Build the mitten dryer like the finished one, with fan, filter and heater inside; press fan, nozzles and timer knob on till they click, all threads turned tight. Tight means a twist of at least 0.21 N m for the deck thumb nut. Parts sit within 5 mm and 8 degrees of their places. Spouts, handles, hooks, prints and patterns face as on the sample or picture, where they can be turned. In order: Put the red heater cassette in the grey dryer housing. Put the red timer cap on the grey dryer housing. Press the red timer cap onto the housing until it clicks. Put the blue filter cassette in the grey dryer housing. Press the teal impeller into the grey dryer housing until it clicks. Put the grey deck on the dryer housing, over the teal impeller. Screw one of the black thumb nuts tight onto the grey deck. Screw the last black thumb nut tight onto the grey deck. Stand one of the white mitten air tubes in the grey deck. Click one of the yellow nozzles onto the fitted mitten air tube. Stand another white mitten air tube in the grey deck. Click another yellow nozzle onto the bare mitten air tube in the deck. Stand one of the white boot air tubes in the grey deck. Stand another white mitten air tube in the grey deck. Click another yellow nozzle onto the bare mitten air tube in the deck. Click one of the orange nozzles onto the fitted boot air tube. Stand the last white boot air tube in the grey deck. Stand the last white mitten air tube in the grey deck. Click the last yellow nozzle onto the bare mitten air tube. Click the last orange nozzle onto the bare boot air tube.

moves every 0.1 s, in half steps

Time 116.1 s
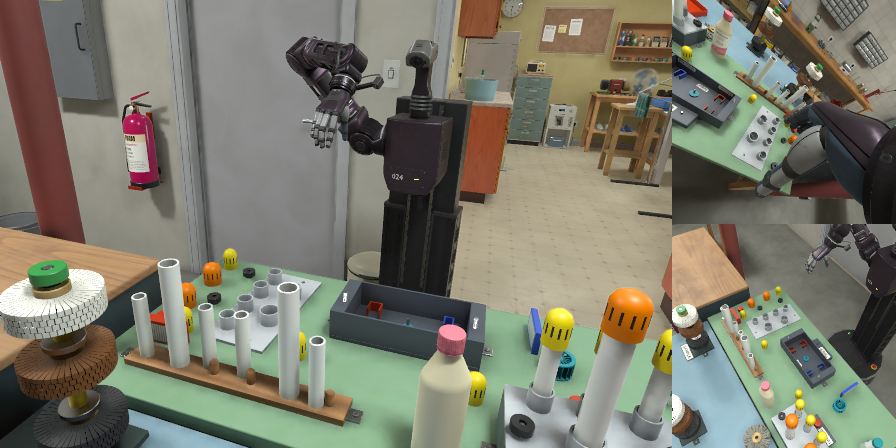C521 R503546518500600500455500410081t513490603i518589604m503590605r489590602l476588586e479502598

R502500499
B504500505
B513499517
R503500497 B526498534
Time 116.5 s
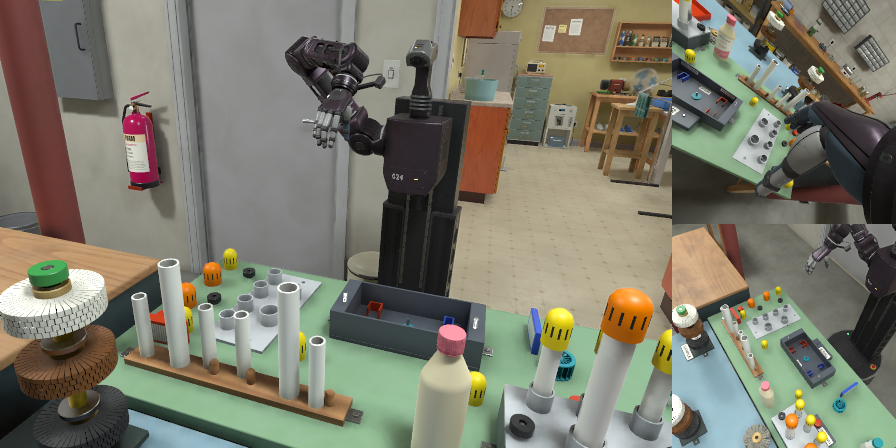C521 R505545514500600500458500409081t513490603i518589604m503590605r489590602l476588586e478502594

B538497549
B546497560
B551497567
B552498568
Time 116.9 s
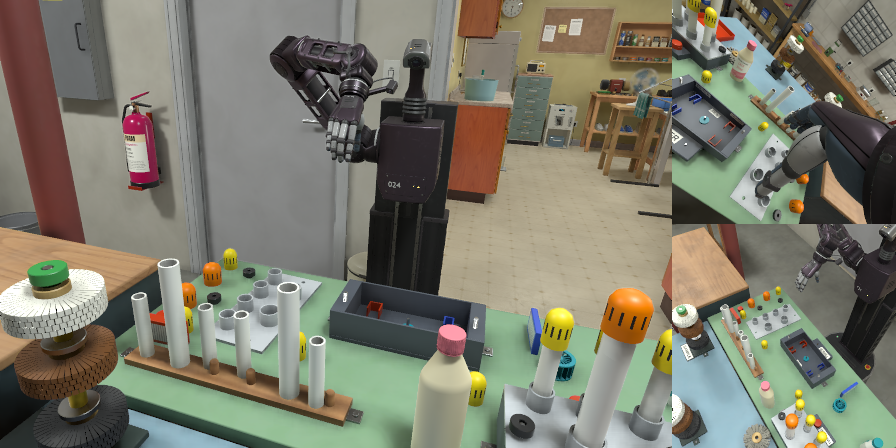C521 R513546484500600500476500403081t513490603i518589604m503590605r489590602l476588586e473502562

B550498565
B544498558
B535498546
B523498530
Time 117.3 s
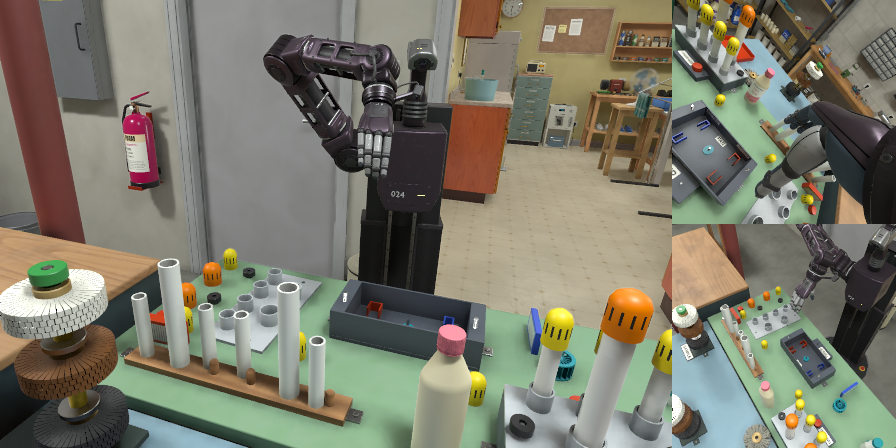C521 R526546460500600501491501400081t513490603i518589604m503590605r489590602l476588586e474502529

B511499514
hold
hold
hold
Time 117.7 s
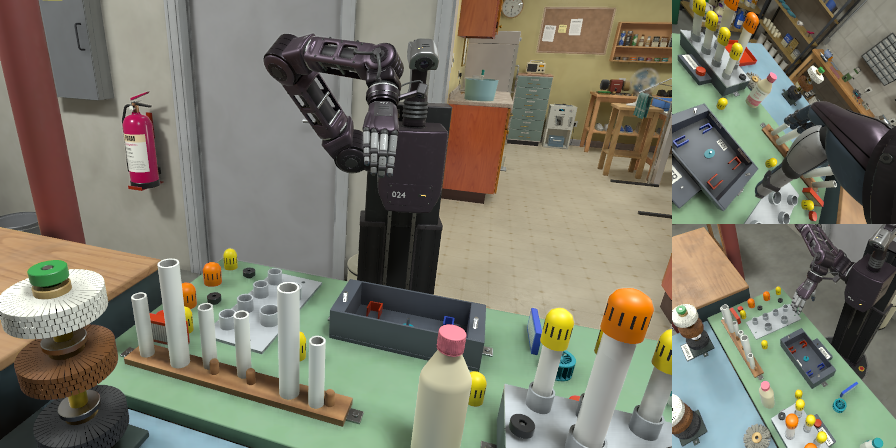C521 R527545460500600500492500400081t513490603i518589604m503590605r489590602l476588586e474502525

hold
hold
hold
hold
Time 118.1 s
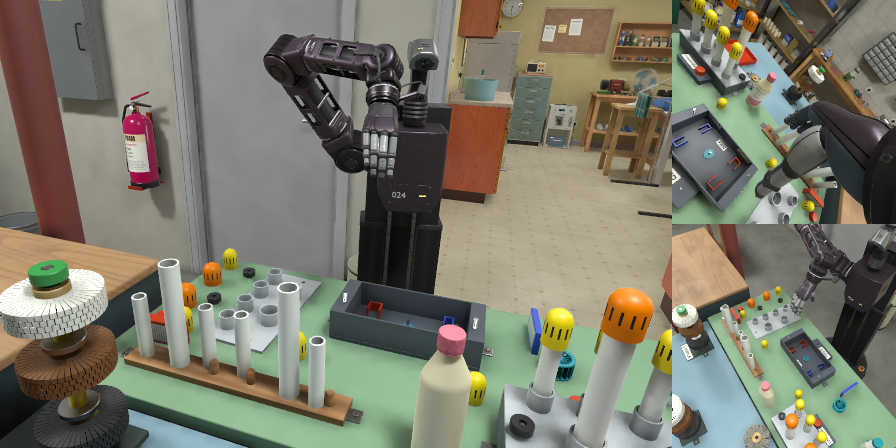C521 R527546459500600500492500400081t513490603i518589604m503590605r489590602l476588586e475502525

E499501
E486511
E466527
E451539
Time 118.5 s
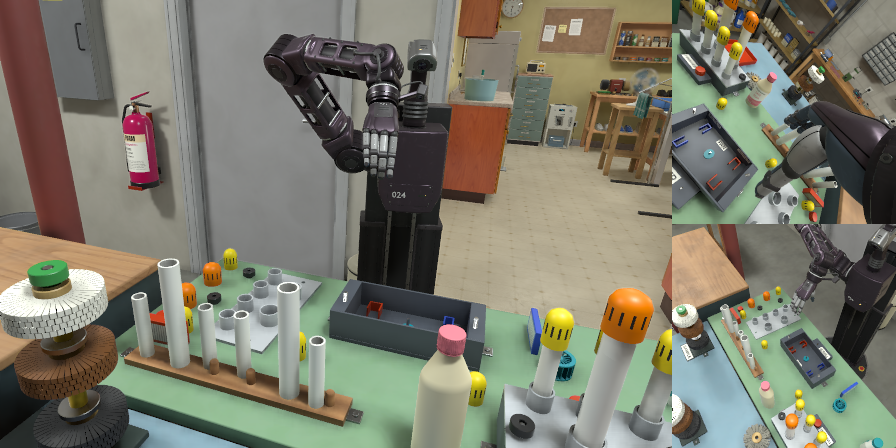C521 R527546459500600500492500400081t513490603i518589604m503590605r489590602l476588586e475502525

E454537
hold
hold
hold
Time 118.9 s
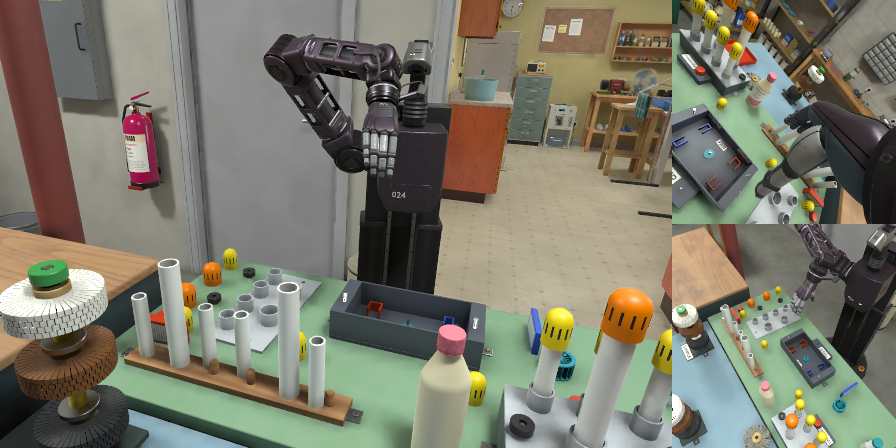C521 R527546459500600500492500400081t513490603i518589604m503590605r489590602l476588586e475502525

hold
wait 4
Ri501500500r500493501l500499501
Rm501500500r500468497l501483506
Ri502500500m502500500r501447476l505456499
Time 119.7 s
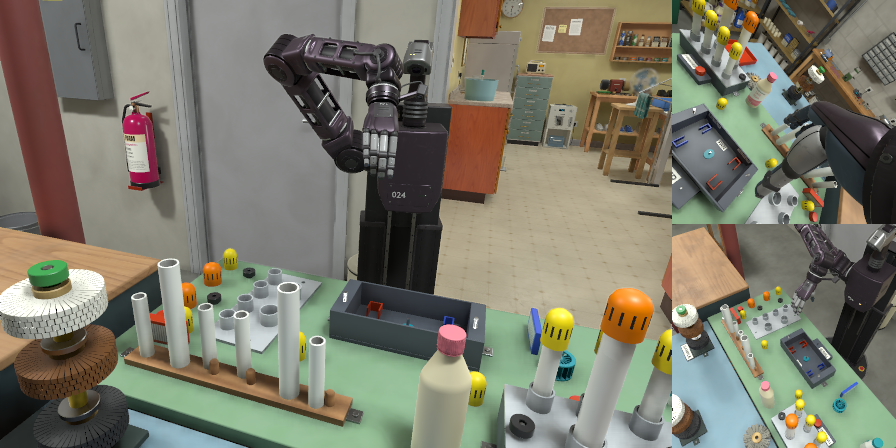C521 R527546459500600500492500400081t513490603i519589604m504590605r489570602l477578590e475502525

Rr502454458l506447476
Rr502475461l504464460
Rr500496477l501487466
Rr500499493l500501485
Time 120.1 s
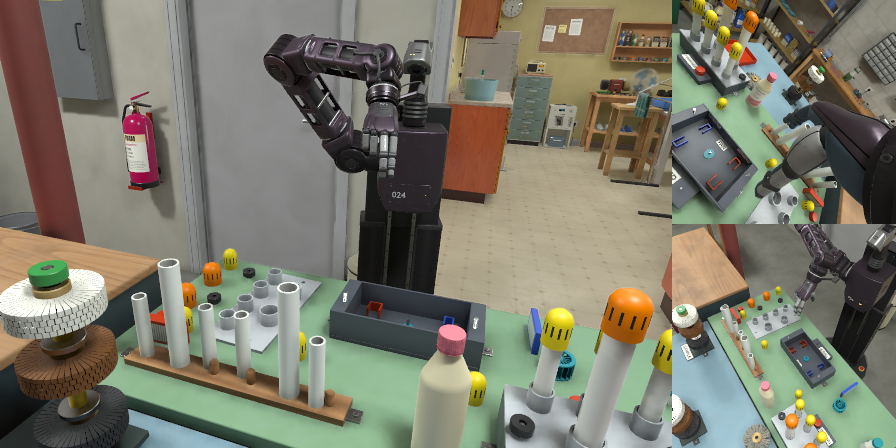C521 R527546459500600500492500400081t513489603i520589604m505590605r491534560l482532553e475502525

Rr500500495l500501495
R494500500t500511501i500486501m500488500
R476500496500502500500t500512501
R448500490t500513501i500487500m500488500
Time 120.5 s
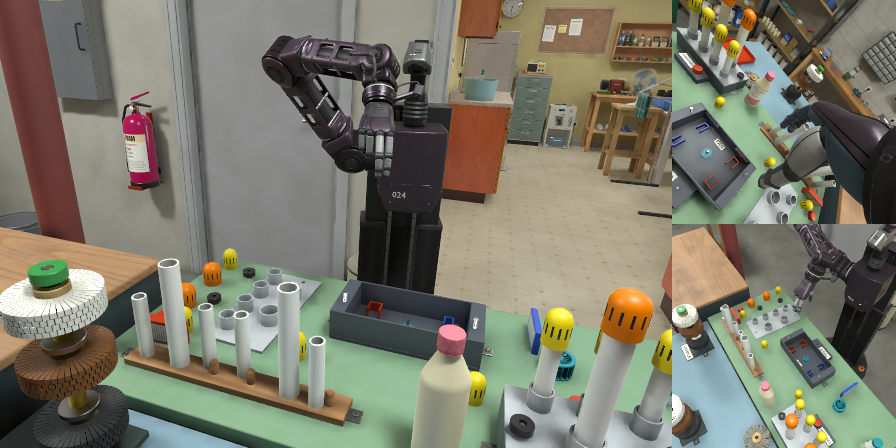C521 R524546459500600500492500400066t513499605i520576606m505579605r491534556l482533550e473502525

R418502486500504500500t500512500i500490500m500488500
R394506481500506500500t500513500i500488500m500488500e440540523
R382514480500508500500t500512500i500488500m500488500e441544527
R384520480500508502500t500504500i500498500m500498500e444548524
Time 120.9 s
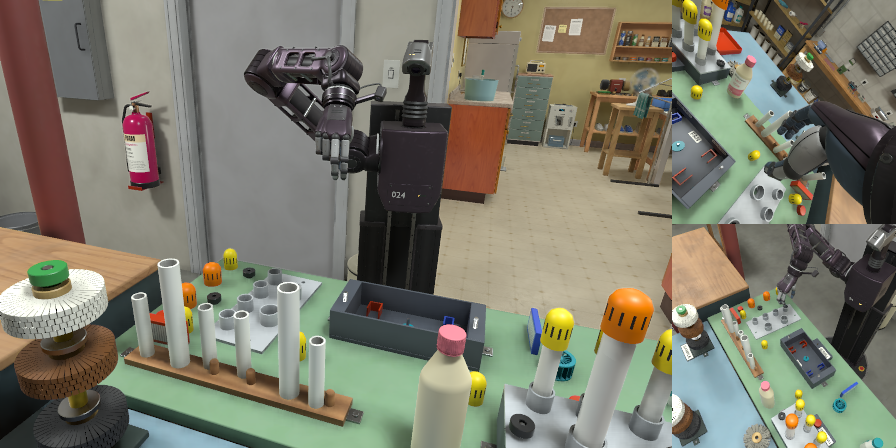C521 R503548455501600500488500401039t513513605i520563605m505566605r491534556l482533550e462510529

R384528480500508502500t501518497i499492499m500491498r500500498l501500498e446552522
R384534480499506502500t500503500i500498500m500496500r500500499l501500500e446562516
R385538479498506500500t500501500m500498500e450568513
R385542479500506500500t499496501m500500501r500500501
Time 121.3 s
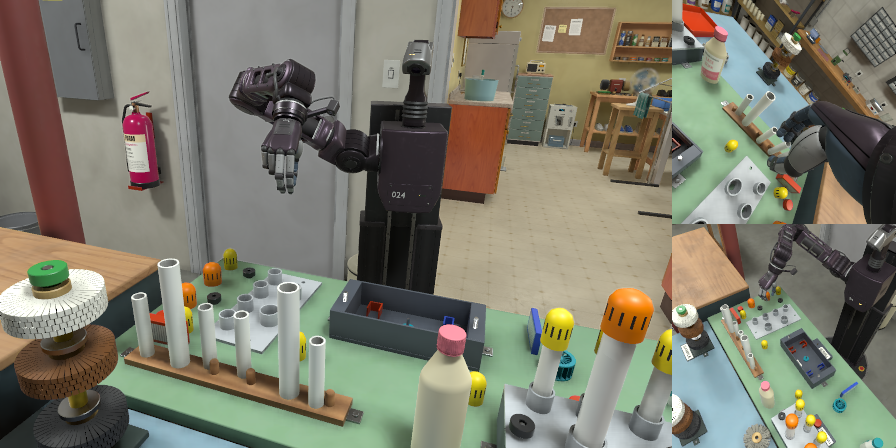C521 R479555451501600500484500401030t513518604i520560605m505562605r492533555l482533550e452522532

R388544481500508502500t500498500
R388546481499508502500
R390546480499506502500
R388548481500506502500
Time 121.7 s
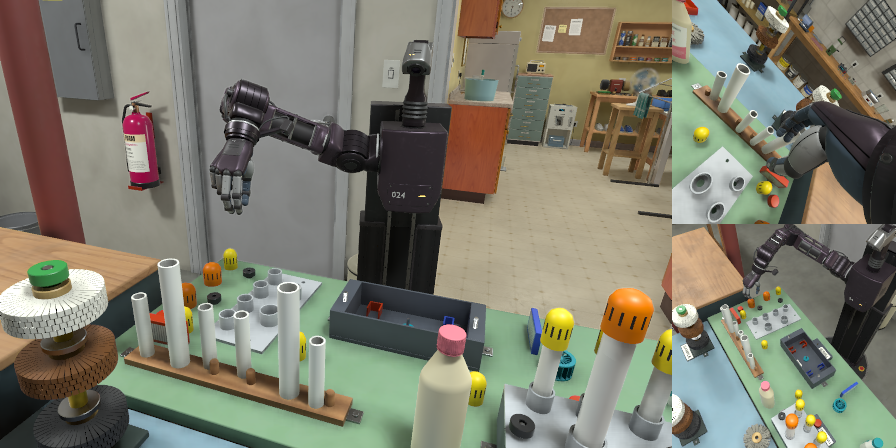C521 R457564447500600500479500402031t513518604i520561605m505561605r492533556l482533550e446532534

R388550481500506500500e484548494
R392554480498508500500e487546491
R394562481498508500500
R403570483499506502500
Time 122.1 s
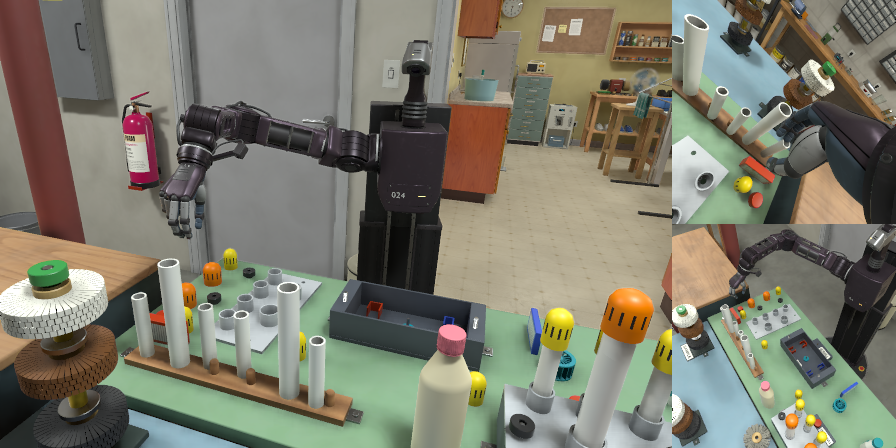C521 R435575443501600500475500403031t513518604i520561605m505561605r492533556l482533550e444540532

R416584486500504502500
R435598488499504502500
R459610492
R479616497
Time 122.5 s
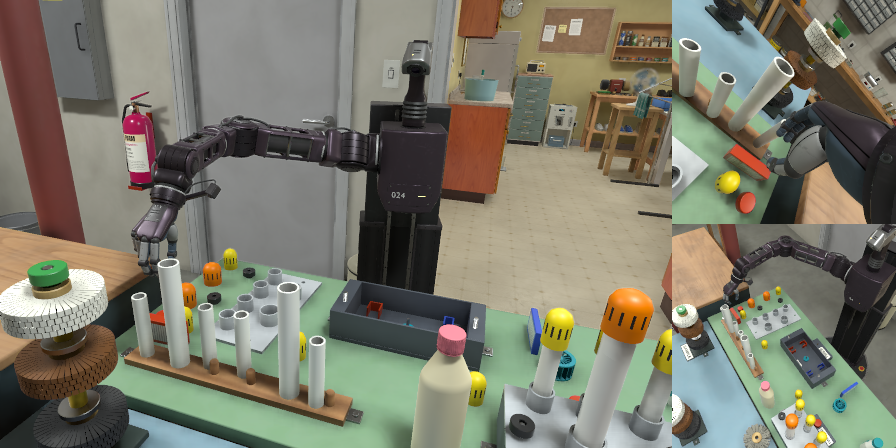C521 R423595441500600500473500404031t513518604i520561605m505561605r492533556l482533550e443548529

R494618500
R500606500
R504586501500502500500
R504554501
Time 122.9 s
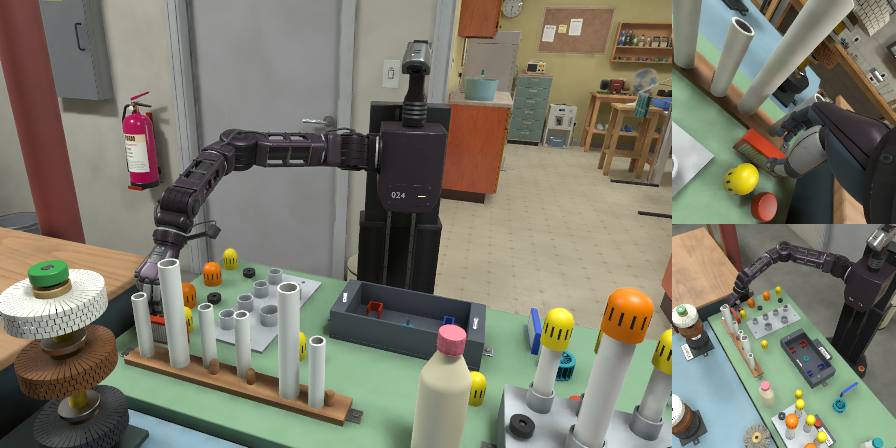C521 R422615441500600500472500404031t513518604i520561605m505561605r492533556l482533550e443555527

R504524501
hold
hold
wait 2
R505498503
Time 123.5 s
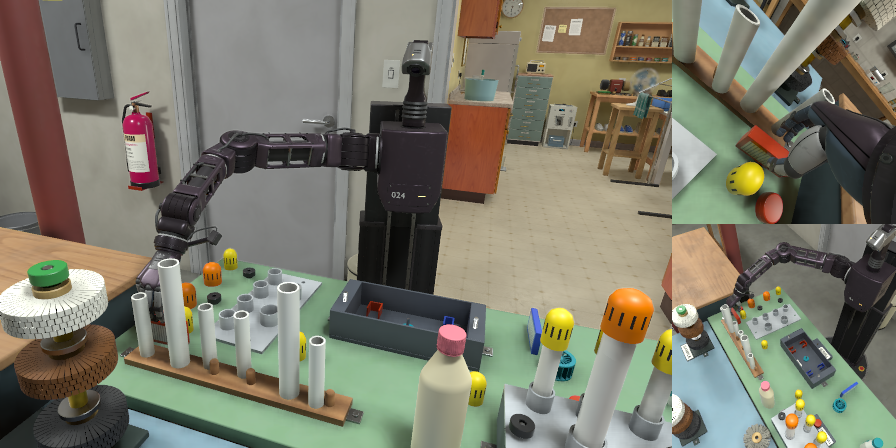C521 R422617440500600500472500404031t513518604i520561605m505561605r492533556l482533550e443556526

R505496503
R505496503
hold
hold
hold
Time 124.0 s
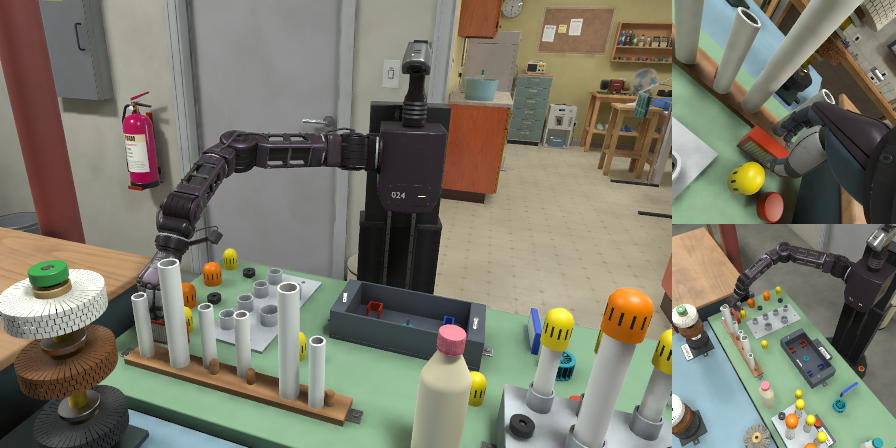C521 R423617441500600500472500404031t513518604i520561605m505561605r492533556l482533550e443556527

R498500499
R495500495
R495500497
hold
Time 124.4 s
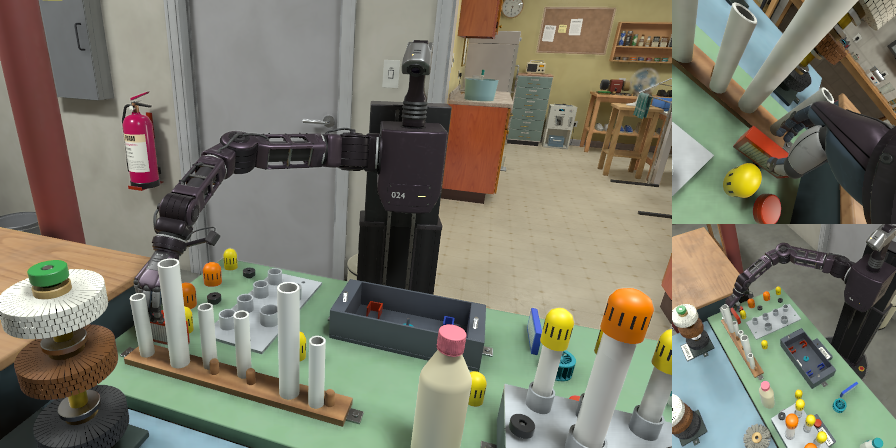C521 R421617440500600500472500404031t513518604i520561605m505561605r492533556l482533550e444556525

hold
hold
hold
R502506501
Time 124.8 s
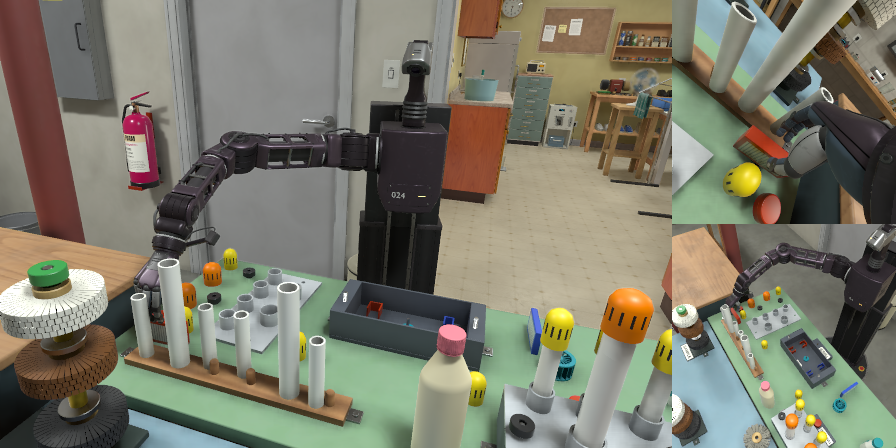C521 R421617440500600500472500404031t513518604i520561605m505561605r492533556l482533550e444556525

R502514501
hold
hold
R504498501
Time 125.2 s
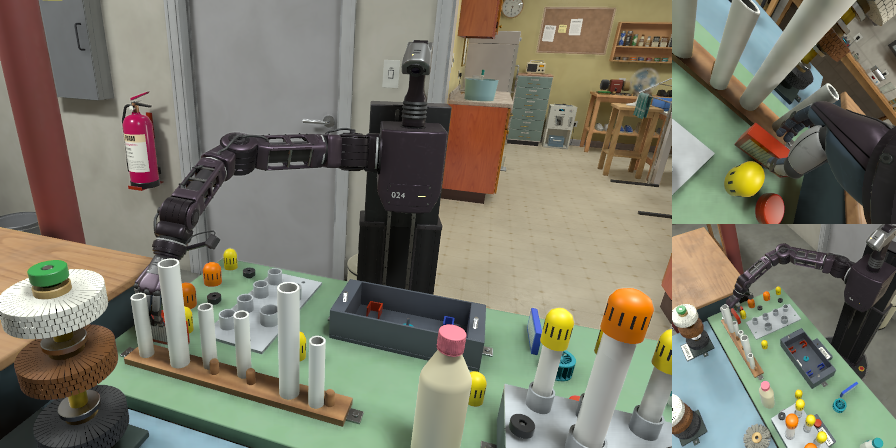C521 R421619440500600500472500404031t513518604i520561605m505561605r492533556l482533550e444557525

hold
hold
R502508501t500504500i500495500m500495500
R502514501
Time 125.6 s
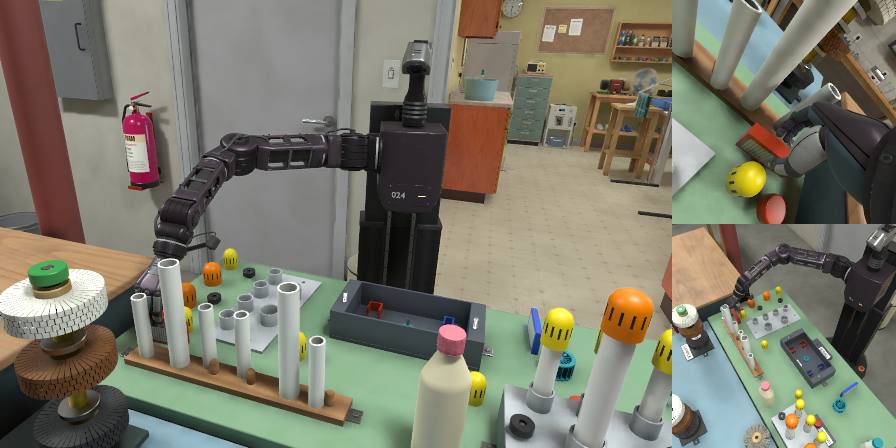C521 R422620440500600500472500404027t513519604i520559605m505559606r492533556l482533550e444557525

R502512501t500504500i500494500m500494500
Rt500504500i500494500m500494500
Ri500494500m500494500
R502498501t500501501i500494500m500494500
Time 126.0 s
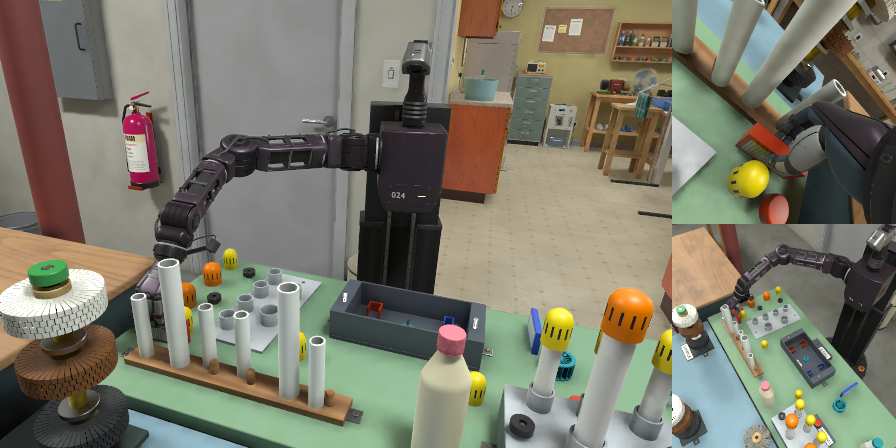C521 R422621440500600500472500404019t513521605i520553606m505553606r492533556l482533550e444558525

Rt500503499i500498499m500498499
R502496501t501510498i499497499m500498498r500501498l500500498
R507478502500498500500t501516495i499496498m500496497r500500497
R513454503500496500500i499494498
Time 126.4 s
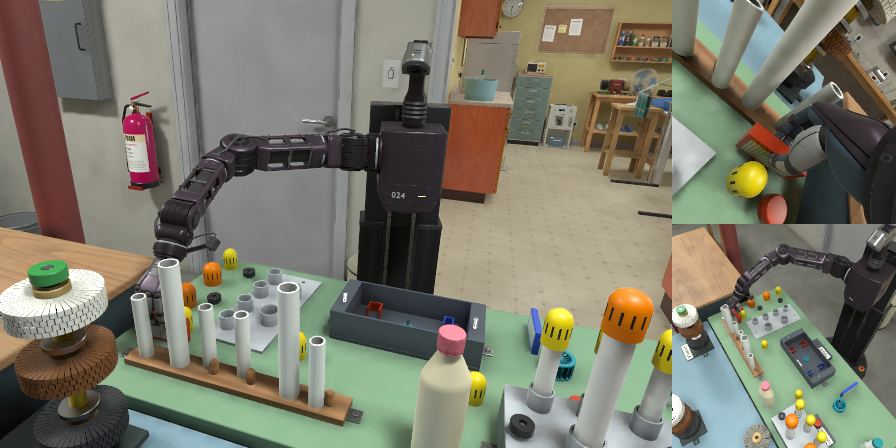C521 R422619440500600500473500404017t513523604i520553606m505553605r492534554l482533549e444558525

R533428506502488500500t501514496i499492497m500492497r500500498l501500498
R554414509502480500500r500500498e492470525
R577414511503470497500m499492497r500500498l501500498e494470524
R590424514505464497500i499492498r500500498l500500498e496474517
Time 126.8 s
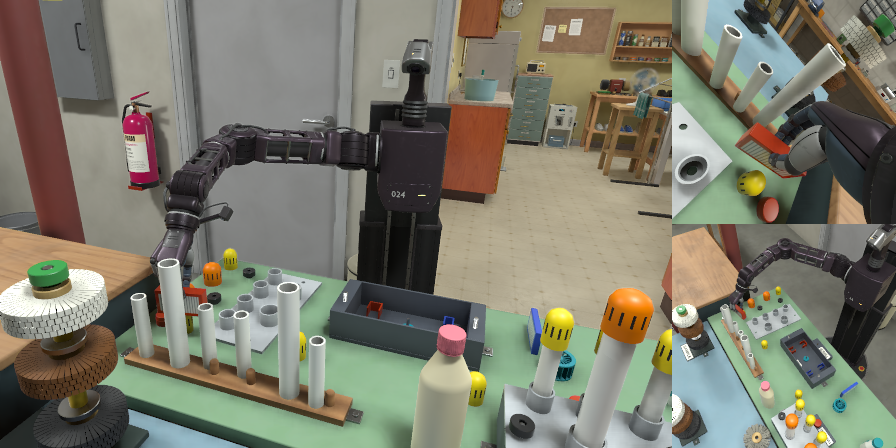C521 R433604442501600502487502401017t513523604i520552605m506553605r492533552l483533547e442552530

R599436516505460497500e497484513
R603444515506458499500r500500498l500500498e500484508
R603452515506458499500e502486500
R603456515508458498500e506482490
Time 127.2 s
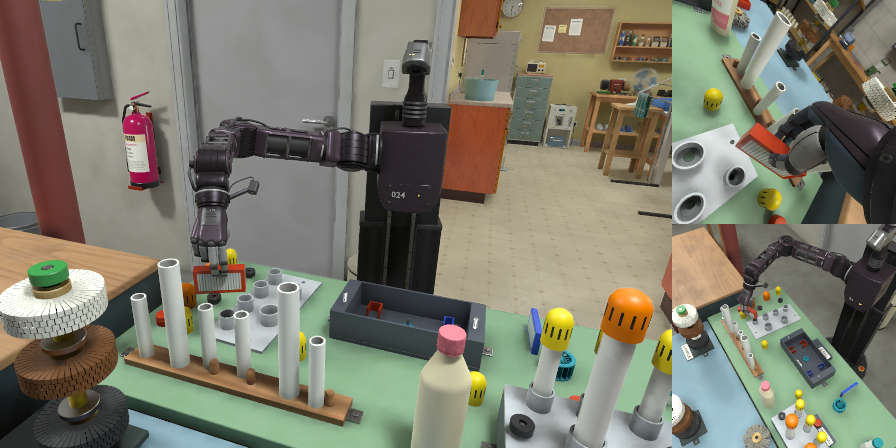C521 R452593445500600506515506401017t513523604i520552606m505553605r492533549l482533545e442549531

R603460515508458498500r500501498l500501499e507482488
R605464515506458499500e510480483
R605468515506458499500
R603472517506458500500
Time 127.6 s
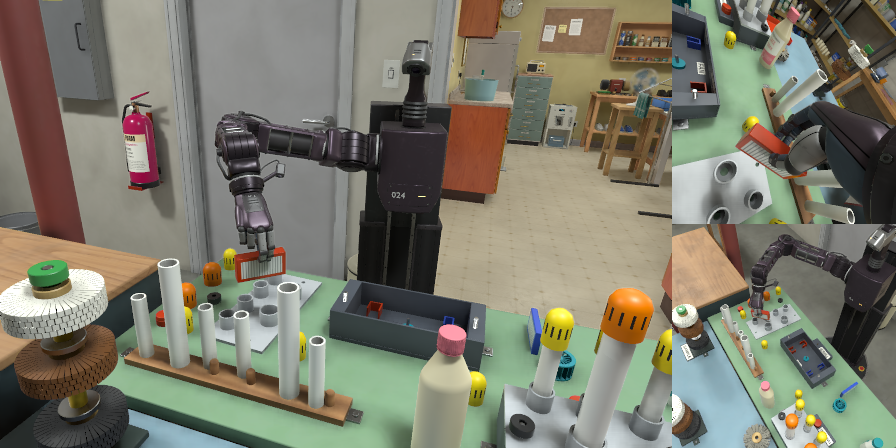C521 R472586448499600510542510410017t513523604i520552606m505553605r492534548l482534544e444545528

R603476517508458500500
R603480515506458500500t502514496r500501499l500501499
R603488515506458500500e523480461
R603496515506458500500e527480458
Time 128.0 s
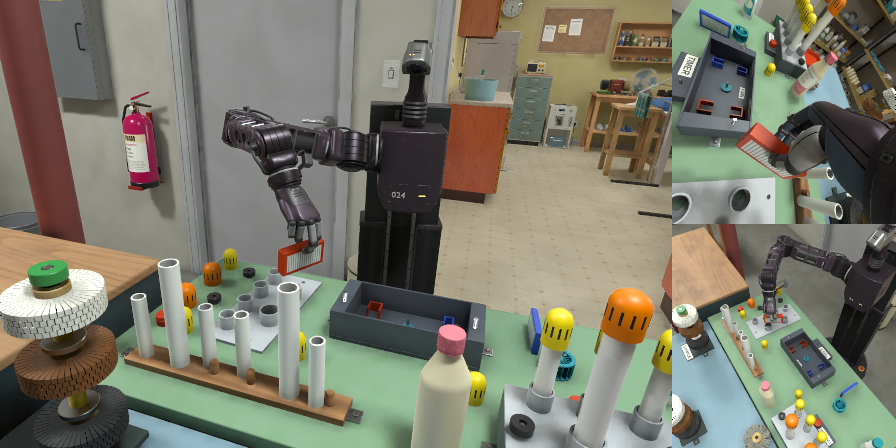C521 R491583451494599513566514426017t513523604i520552606m505553605r492535547l482535543e448541521

R603508515507460502500e530484455
R603518515505460503500e533492450
R603530517505460503500e536498448
R601540518505460503500e540502445
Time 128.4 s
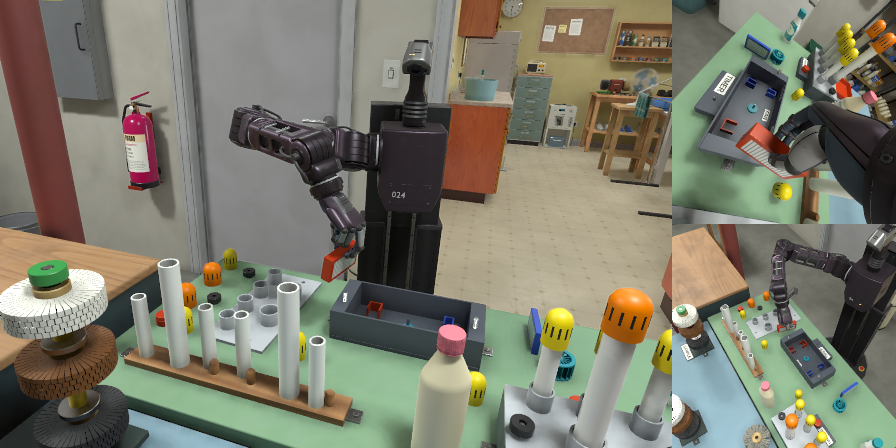C521 R511588454488598515583518447017t513523604i520552606m505553605r492535547l482535543e455539512

R597556517505460503500e543512442
R588568515505464503500e544520444
R566574510502474501500e536526454
R543570508500484500500
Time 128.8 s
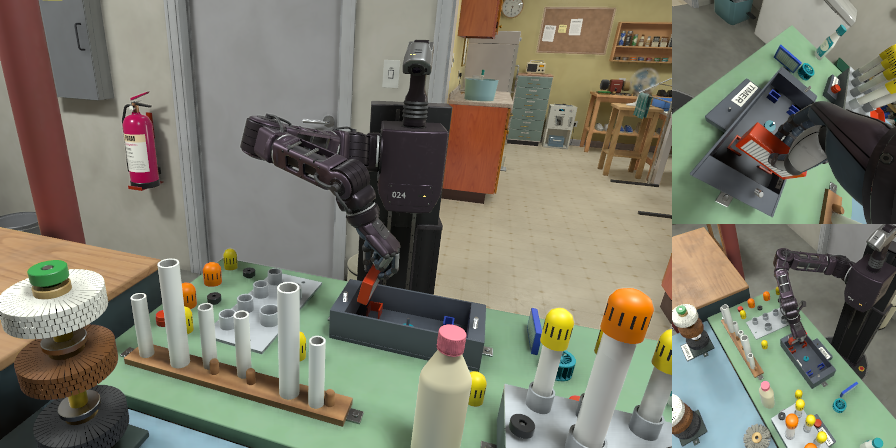C521 R526601456483597514592521467017t513523604i520552606m505553605r492535547l482535543e463542500

R520562505500492500500
R507554504
R502534501
hold
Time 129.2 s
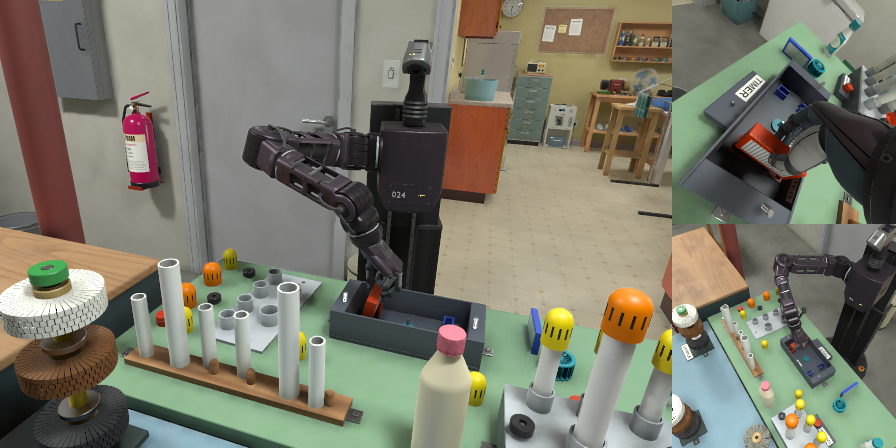C521 R528610456483597514593521469017t513523604i520552606m505553605r492535547l482535543e465547498

hold
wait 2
R501500504
R500502506500502502500
R500506506
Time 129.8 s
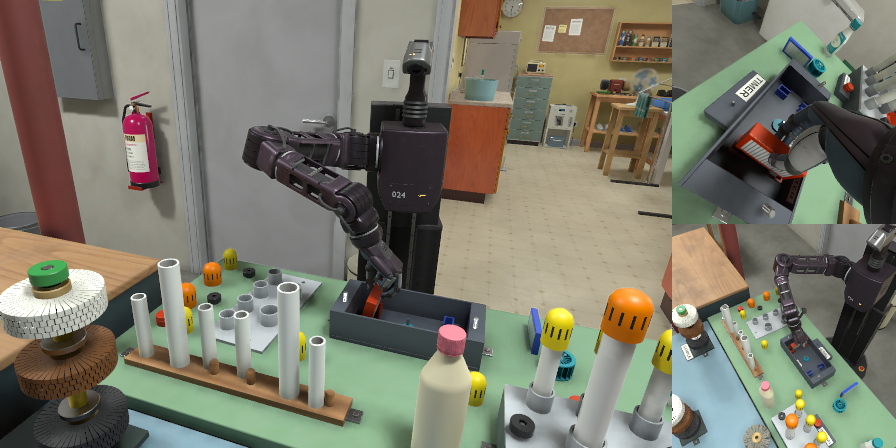C521 R528611457483597514593521469017t513523604i520552606m505553605r492535547l482535543e464547498

R501508504
R502510501
R502510500
R502506500
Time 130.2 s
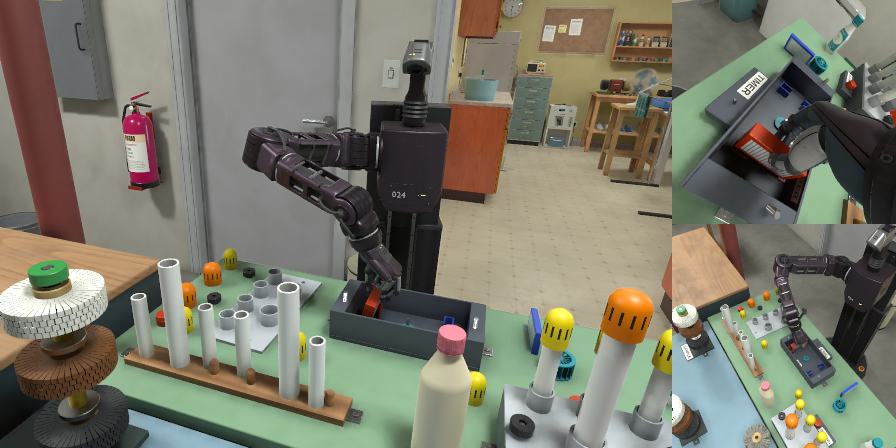C521 R527613457482597515592522468017t513523604i520552606m505553605r492535547l482535543e464548498

R502504500498500500500
R504502501494498501500t501514496m500494498r499501500
R505502505490498502500
R508502506491498504500
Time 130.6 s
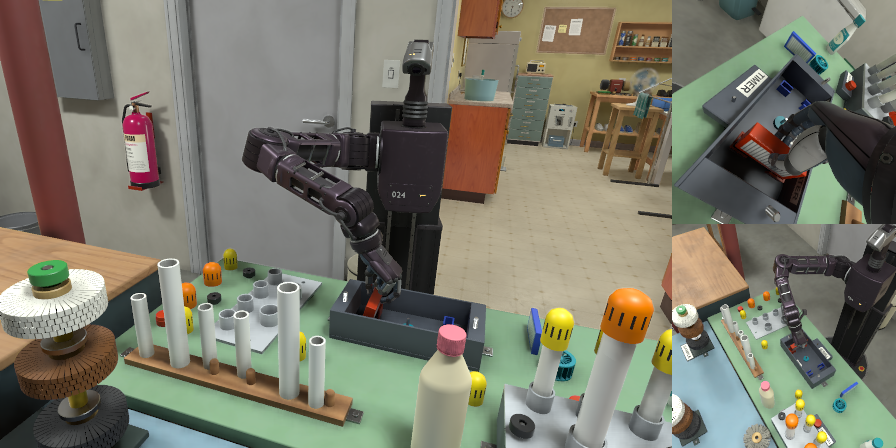C521 R528614456481598511593521469017t513523604i520552606m505553606r491536547l482535543e464548498

R510502508492498502500
R507502504493500498500
R500504506494500491500e488500511
R493504506495500487500
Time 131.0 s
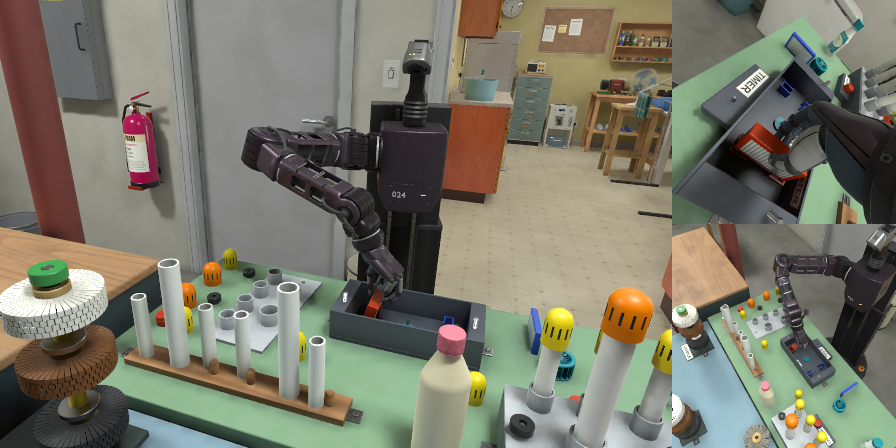C521 R528614457483598506593519468017t513523604i520552606m505553606r491536547l482535543e463548499

R489504507494500483500
R489504507494500483500
R491506504496500484500
R495508503498500490500
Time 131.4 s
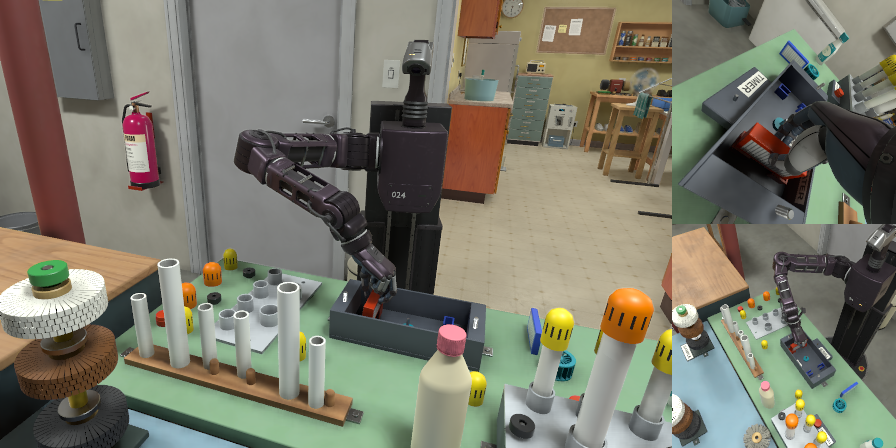C521 R526615458494600503594507468017t513523604i520552606m505553606r491536547l482535543e458551503

R499510502499500494500
R500512502499500494500
R499512502499500494500
R497510503497500495500
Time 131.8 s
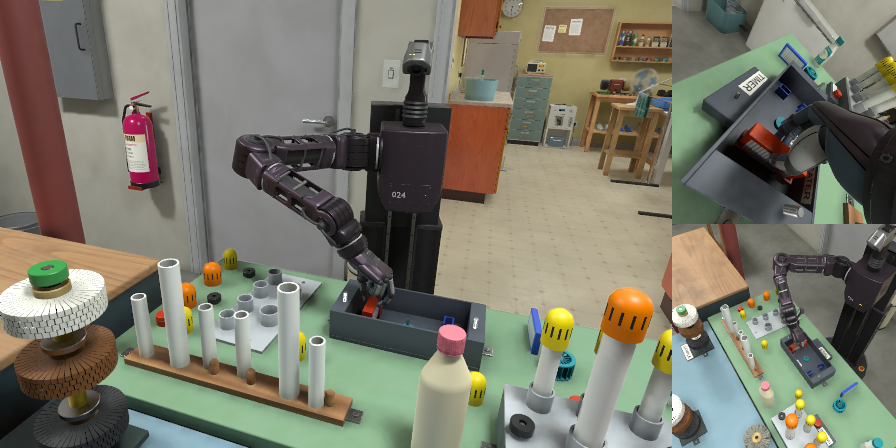C521 R526618458498600502595503467017t513523604i520552606m505553606r491536547l482535543e457554505

R499508504
hold
R502500501
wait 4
R502500501
hold
R502502501
hold
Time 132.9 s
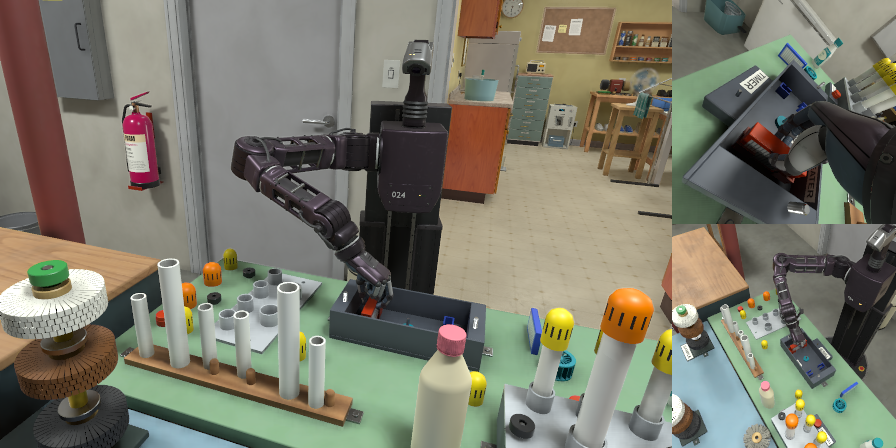C521 R525619458499600501595501467017t513523604i520552606m505553606r491536547l482535543e456555505

hold
R502500501t501509498i499494498m500496499
R502498501t500502500i500499500m500499500
R502488501t500498500i500502500m500502500
R502478501t500497500i500504500m500504500
R502480501t500495500i500508500m500507500r500500501l500500501
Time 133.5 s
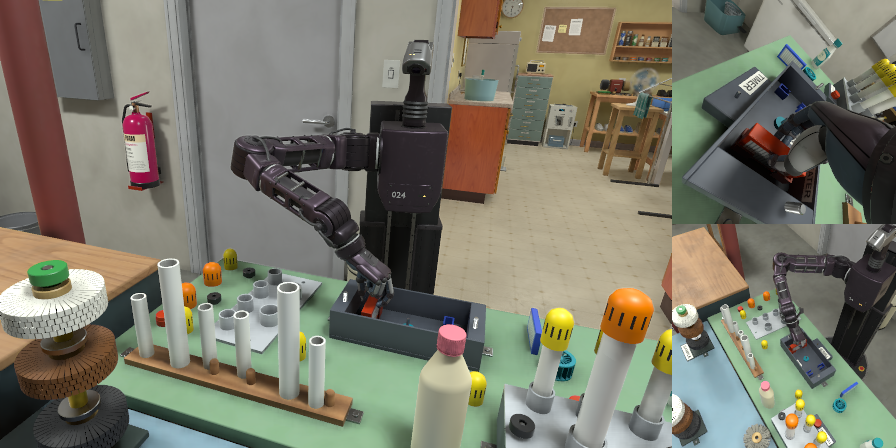C521 R525617458499600501595501467021t513521604i520554606m506555606r491536547l482535543e456554506

Ri500507500m500506500r500500503l500498502
Rt500499500i500504500m500503500r500499503l501497503
Rr500498506l500499503
Rl500500502
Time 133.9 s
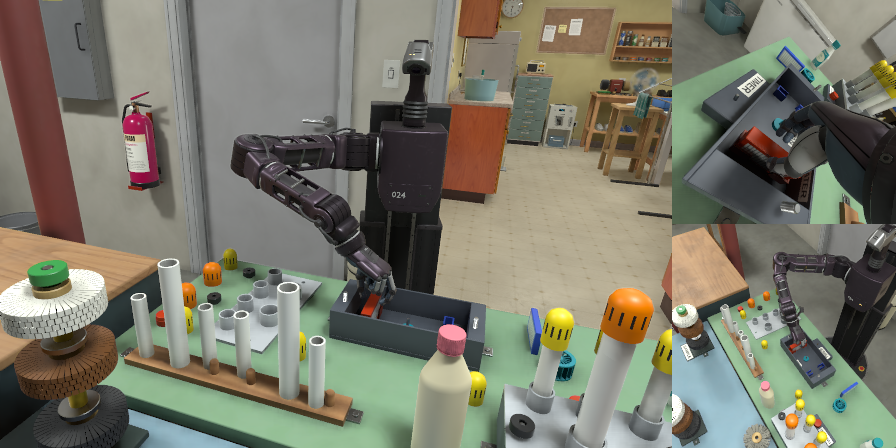C521 R525616458499600501595501467030t513518605i520561606m506560606r491535551l482533546e456554506

R495492503500502500500t500490500i500510499m500511499r500500503l500500502
R484478502500506500500t500489500r500500502
R461462502498512500500r500500502
R436450500496520501500l501500501
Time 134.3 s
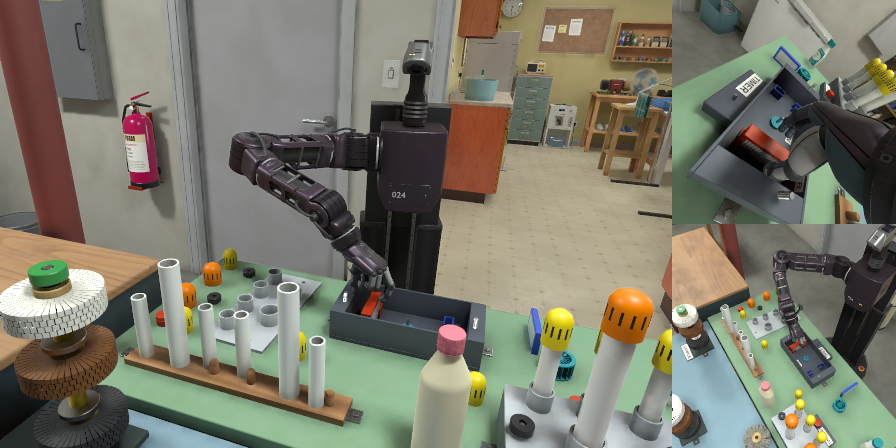C521 R522612458499600500593501464048t513509605i520570605m506570605r491534555l482533548e453553509

R414448501495526503500l501500501
R401454500493530504500l500500501e458488577
R393466500493534504500l500500502e460494580
R390478499493536504500
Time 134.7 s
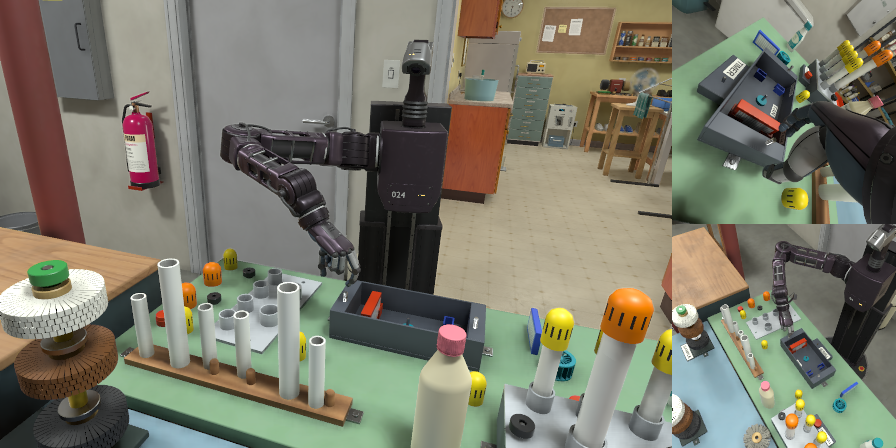C521 R503604458497600496584500446051t513508604i520571605m506571605r491534556l482533549e445551523

R388488499493536506500
R388494499494534508500
R388498499496534507500
R388500499496536507500
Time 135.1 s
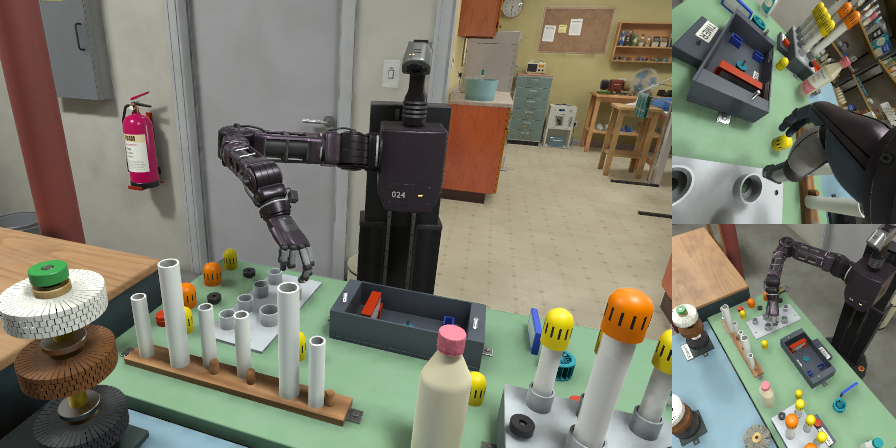C521 R480602457492599493569500428051t513507604i520571605m506571605r491534556l482533550e440554537

R388500499496536507500
R388502499496536507500
R388504497496534507500
R390508497496534507500
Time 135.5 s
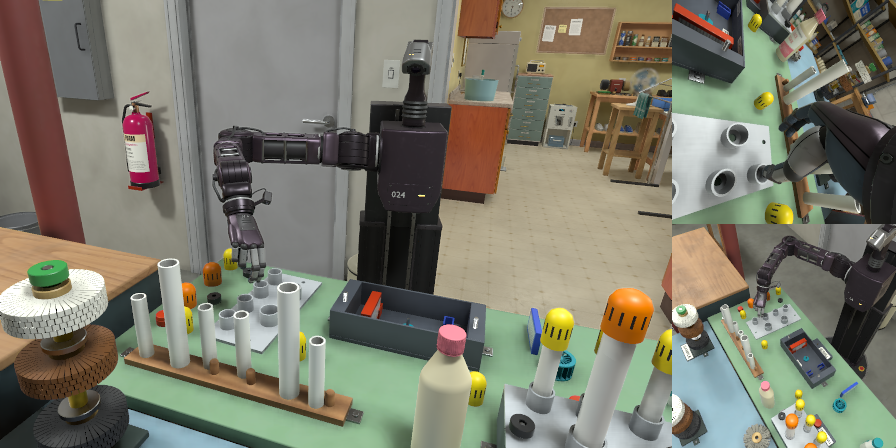C521 R457603457487599493549500413051t513507604i520571605m506571605r491534556l482533550e438557545

R390514497496534509500
R392520498496536509500
R394532498496534509500
R398544497496532509500
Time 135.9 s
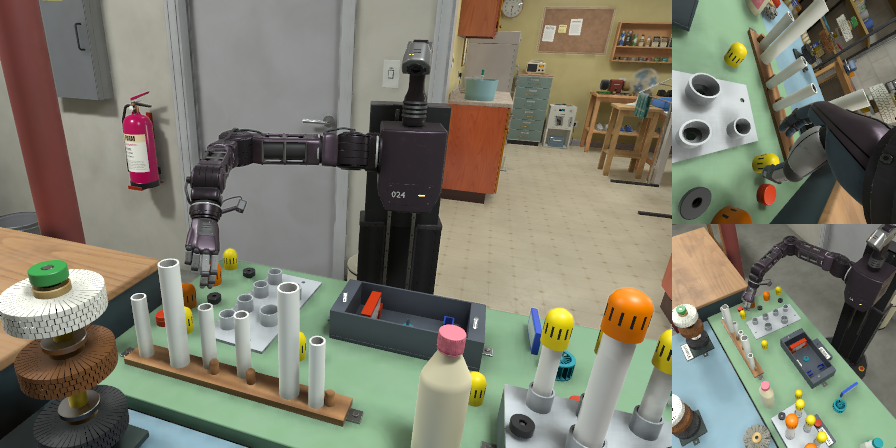C521 R435607457480598494528500404051t513507604i520571605m506571605r491534556l482533550e438559547

R406558497498530509500
R417568498500528506500
R435566498500522506500
R456558499500514506500
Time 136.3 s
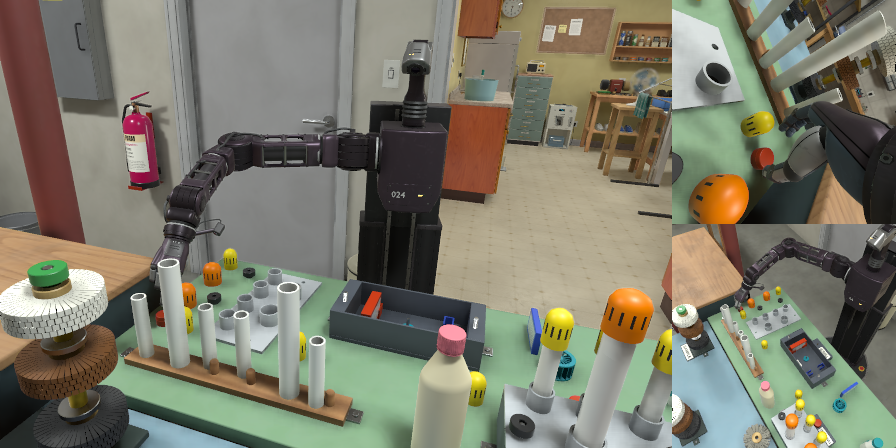C521 R418619456476597498509500400051t513507604i520571605m506571605r491534556l482533550e438560544

R479540499499508504500
R494518500
hold
hold
